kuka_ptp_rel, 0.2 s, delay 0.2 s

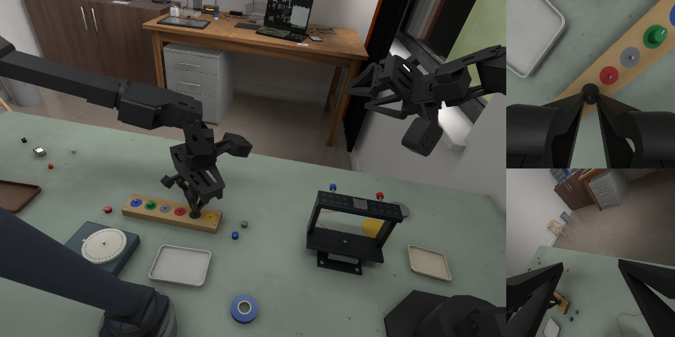R joints 14 -24 126 -129 -40 -30, 385 -284 251, 52 65 -55, 41 -76 -50, 66. L joints 70 35 74 0 72 24, 230 -5 43, 0 0 -100, 72 69 0, 13. Camera -152 -152 467, 78 8 -62, 17 -98 9

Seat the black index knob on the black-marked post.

L: PTP_REL {A1 0.00, A2 0.17, A3 0.24, A4 0.00, A5 -0.43, A6 0.00}
L: GRIP(8.4)
